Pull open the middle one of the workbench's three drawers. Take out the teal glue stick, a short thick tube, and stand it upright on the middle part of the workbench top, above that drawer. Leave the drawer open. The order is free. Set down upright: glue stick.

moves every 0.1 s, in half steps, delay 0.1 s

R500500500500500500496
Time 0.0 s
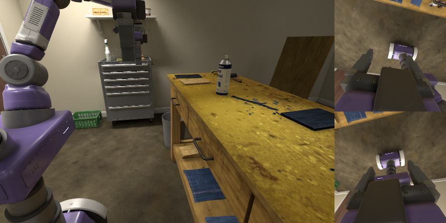C523 R475511364500600500515500401094e415453319 L465525458500600500515500401094e393456441

R507514504497494497500
R518534510492486493491
R528552517488478490500
R533562523485472489487
R536568524483470486500
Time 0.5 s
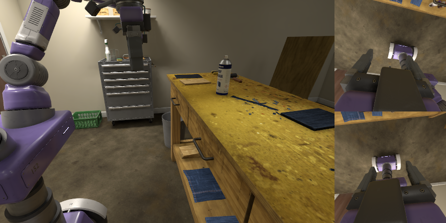C523 R479519367505600494527493404080e418454322 L465525458500600500515500401094e393456441

R536570524483470486494
R536568524483470486500
R538568525483470486495
R538568525483470486500
R538568525483468486495
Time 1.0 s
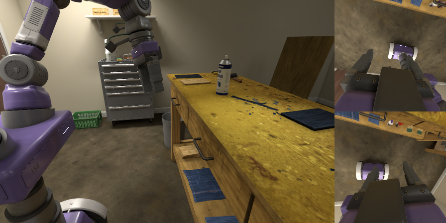C523 R489538373520596481550473418070e425459333 L465525458500600500515500401094e393456441

R536568526485468487500
R536568526485470487495
R538568525484470484500
R538568525484470484495
R538566527483470486500
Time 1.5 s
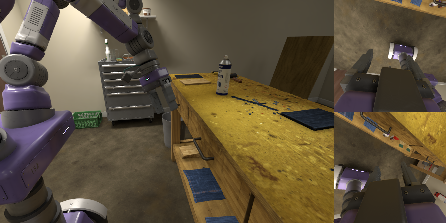C523 R500556380538589475566455440055e432467345 L465525458500600500515500401094e393456441

R537566529483470486495
R537566529485470487500
R537566529485470487495
R538566527483468486500
R537566529483468486495
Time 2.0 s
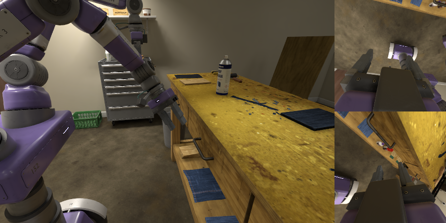C523 R510574387555580475573440469045e437479358 L465525457500600500515500401094e393456441

R537566529483470486500
R537566529484470484495
R540568527486470485500
R544570527485472487500
R548566520488478490500
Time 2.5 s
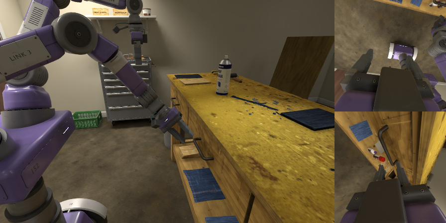C523 R520593394570569481570428500035e439496371 L465525458500600500515500401094e393456441

R552560508494486494500
R551548499497492495500
R540534494
R525518495
hold
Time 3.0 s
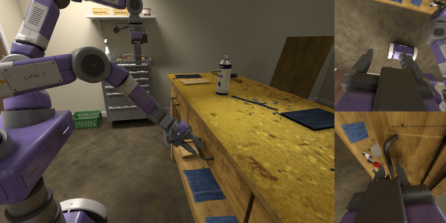C523 R532606395575564485566426510035e444516373 L465525458500600500515500401094e393456441

hold
R500500500500500500465
hold
hold
hold
hold
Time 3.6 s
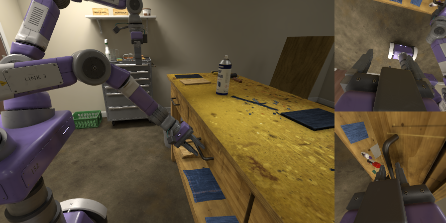C523 R533607395575565485566426510022e444517372 L465525458500600500515500401094e393456441

hold
hold
hold
R488502498
R477502495501500504500
R452502491500502506500
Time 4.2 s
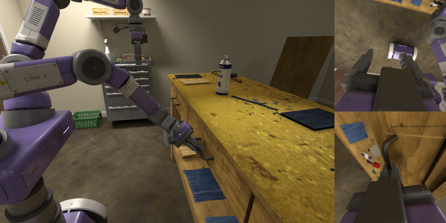C523 R533606395575564485566425510012e444517373 L466526458500600500515500401094e393456441

R428504488499502508500
R407504483498502512500
R393504481498502514500e472440510
R385504480497502516500e467442511
R383504480497502516500e463446511
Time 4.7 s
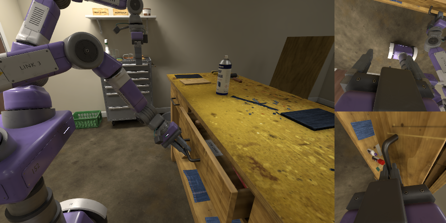C523 R517606393571569485570429511012e438506376 L466526458500600500515500401094e393456441

R381506479497502516500
R381506479497502516500
R378506480497502516500
R378506480496502518500
R378506480496502518500
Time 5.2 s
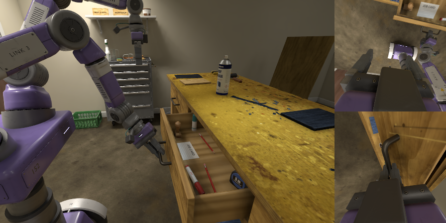C523 R490606389564576484577438512012e429493379 L466526458500600500515500401094e393457441

R380508481497502516500
R380508481499502516500
R384508482498502518500
R396508484499502516500
R414508487500500515500
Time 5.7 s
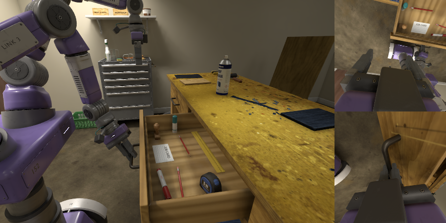C523 R463606384555582482584447513012e420486380 L466526458500600500515500401094e393457441

R436508490
R454508494
R470508497499502508500
hold
hold
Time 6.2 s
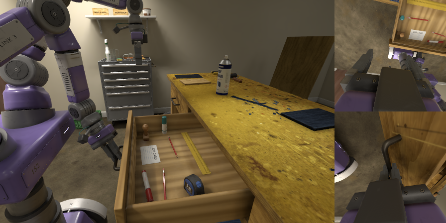C523 R451606383551584481586451514012e416483381 L466526458500600500515500401094e393457441

hold
R485508500501500504522
hold
hold
hold
hold
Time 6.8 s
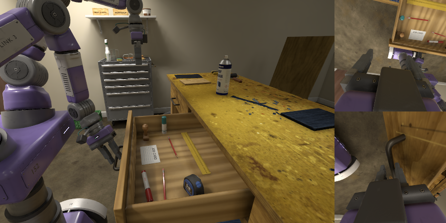C523 R449607382550585481587452514034e416484381 L465525458500600500515500401094e393457441

hold
R496486501
R488462505
R485438508502500501500
R484422510503500503500
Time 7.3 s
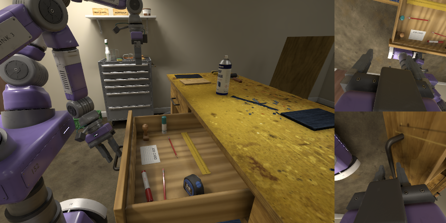C523 R448604383549585481587453513034e415480379 L465525458500600500515500401094e393457441

R491412514508498509500
R502406520514496515500
R515406526519496519503
R525412533522496522500
R537428548524494524507
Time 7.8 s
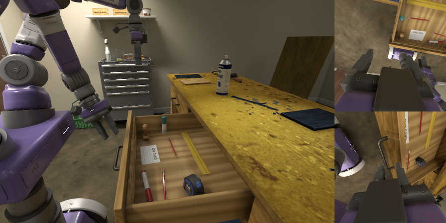C523 R447580388541591491591460511034e415462357 L465525458500600500515500401094e393457441

R552452561526492525500
R564476571526492523510
R568496576525492521500
R569510579523492520505
R569518579526492519500
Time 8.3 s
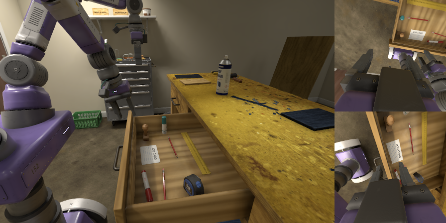C523 R461569404521597516597478509048e430464340 L465525457500600500515500401094e393456441

R570526577527494519503
R567532574530494518500
R562538570533494517500
R555542566534494513500
R552546562534494513500
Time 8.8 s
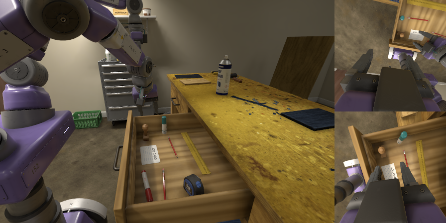C523 R480575423503591541599492511055e451487339 L465525458500600500515500401094e393456441

R550548562534494513500
R546546554532494512500
R539540548528494511500
R526528536521496507500
R512516516
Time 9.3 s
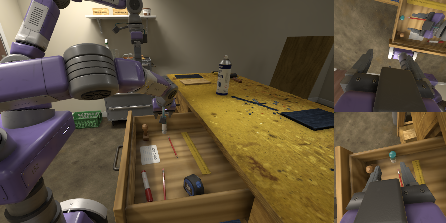C523 R494586438491575565599500515055e460519340 L466525457500600500515500401094e393457441

R501504504
hold
hold
hold
R496518518500500500494
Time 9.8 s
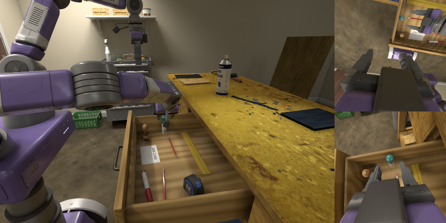C523 R495588440490572569599500515055e460524341 L465525458500600500515500401094e393457441

R494536534
R491544541
R494540538500500500494
R495532530500500500495
R496520520
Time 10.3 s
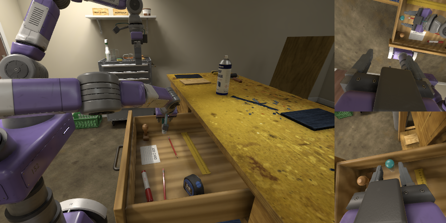C523 R494596448489572569599500515046e457531350 L465525458500600500515500401094e393457441

R499510510
hold
R500500500
R500500500500500500494
hold
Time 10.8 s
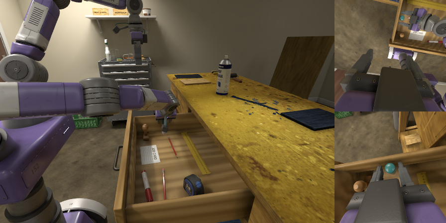C523 R494599450489572569599500515044e456534354 L465525458500600500515500401094e393457441

R500500500500500500494
hold
R501500498500502500494
hold
R500500500500500500494
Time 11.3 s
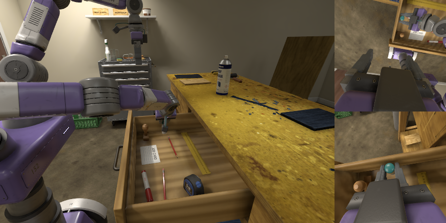C523 R494599450490572569599500515027e456534354 L465525458500600500515500401094e393457441

hold
hold
R500498500500500500494
R500498500500500500494
hold
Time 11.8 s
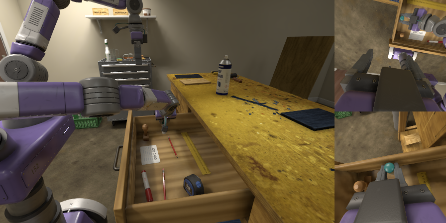C523 R494599450490572569599500515024e456534354 L465525458500600500515500401094e393457441

hold
R500480500
R500454500
R504424495500504500500
R507406490500508500500
R518398476500516500500
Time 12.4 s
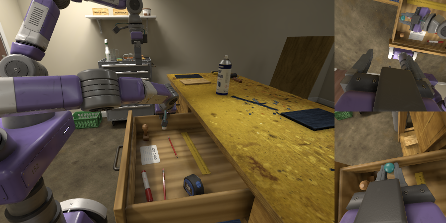C523 R494590450491572569599500514024e457527351 L465525458500600500515500401094e393457441

R524400464500526500500
R528402457500532500500
R531404455500532500500
R533406454499534502500
R537410451499536502500
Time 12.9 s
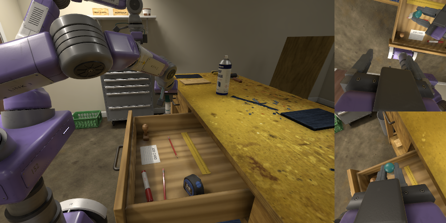C523 R500563441507572569599499490024e457501339 L465525457500600500515500401094e393457441

R547428450500536500500
R561450448500536500500
R574476446500536500500
R585494443500538500500
R588504442500538500500
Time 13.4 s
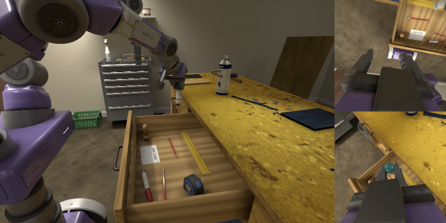C523 R514547426529572563591500458024e451485334 L465525458500600500515500401094e393457441

R590506442501538498500
R590508442501538498500
R590508442500538500500
R588506440498538499500
R585508443498536499500
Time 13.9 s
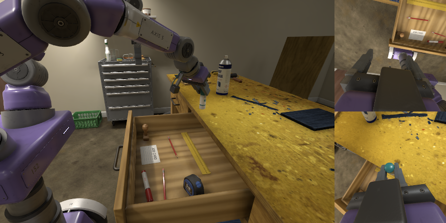C523 R538548410549572549570501429024e452488337 L465525458500600500515500401094e393457441

R574512458501528498500
R559520473500518500500
R534514486500510500500
R511506497
hold
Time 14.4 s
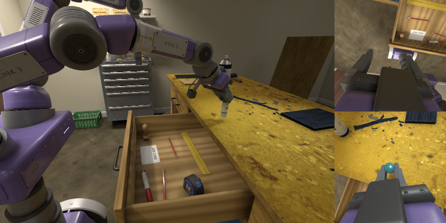C523 R555552400558572537553501415024e455499342 L466525458500600500515500401094e393457441

hold
R500512500
R502524501
R500528500
R500520500500500500536
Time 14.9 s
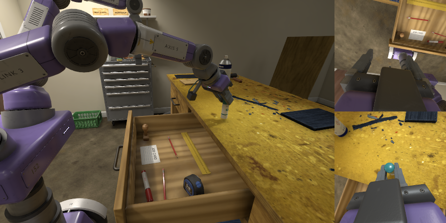C523 R555554400559572537553500415024e456501343 L465525458500600500515500401094e393457441

R498512499
hold
hold
hold
hold
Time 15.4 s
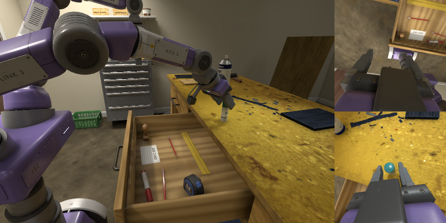C523 R555557400559572537553500415052e456501343 L465525458500600500515500401094e393457441

hold
hold
R483476488
R462450475e479420460
R450424465
R448420467
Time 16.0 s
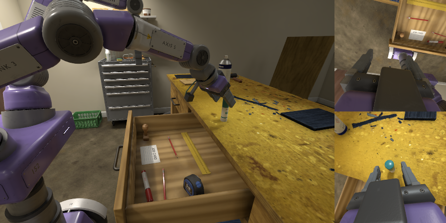C523 R551552398559572537552500415060e454493339 L466525458500600500515500401094e393456441

R456426473
R469440480
R483464488
hold
hold
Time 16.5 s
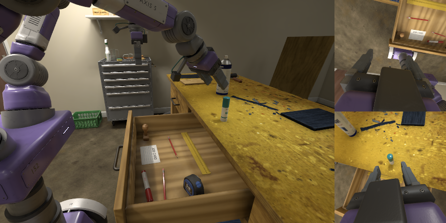C523 R541535391559572537552500415060e445476331 L465525457500600500515500401094e393456441

hold
hold
hold
hold
hold
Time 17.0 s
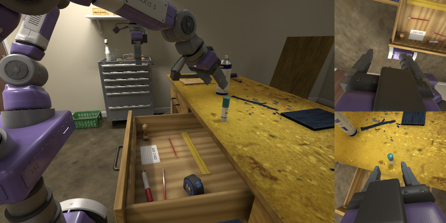C523 R541535391559572537553500415060e445476331 L465525457500600500515500401094e393456441

hold
hold
hold
hold
hold
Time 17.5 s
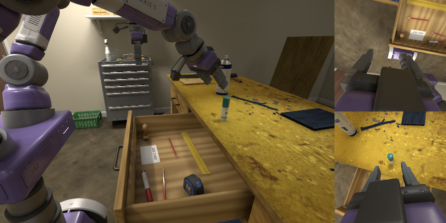C523 R541535391559572537553500415060e445476331 L465525457500600500515500401094e393456441

done
